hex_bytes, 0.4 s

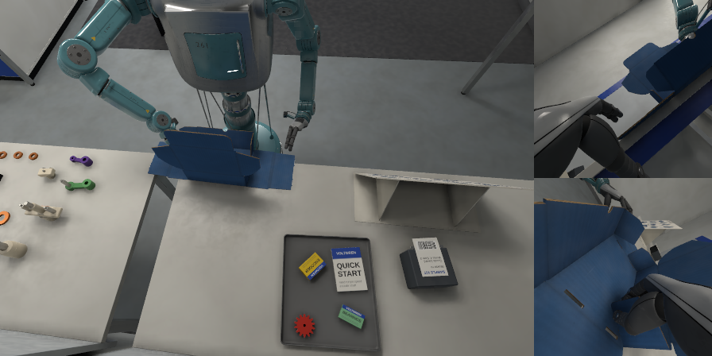R -319 952 524, -7 94 -32, 96 -3 -29, 0, tips 19 47 121, 21 59 125, 5 55 123. L 47 983 624, -29 48 -83, 12 88 46, 96, tips 15 13 123, 21 -106 124, 4 -106 125. Base. Camera 1791, -4 90 44, 100 5 0

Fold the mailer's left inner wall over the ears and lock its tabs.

800800800800800800FF180080080080080080080080080078288C8028667E3845000800800800800800800800800800800800800
